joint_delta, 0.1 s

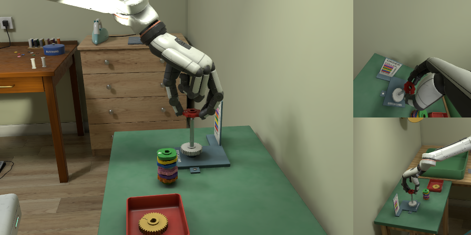R joints -18 2 102 -50 61 45, 633 102 142, 2 -1 -100, 89 -45 2, 40, tips 21 36 176, 34 97 178, 9 97 178, -14 61 79, -31 59 72. Torso joints 321. Base. Camera 393 -658 454, 24 89 -39, 97 -26 -1

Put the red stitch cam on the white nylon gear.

R500505519496476525485t501510498i499493499m500495498r500500500l501499501 B500500500
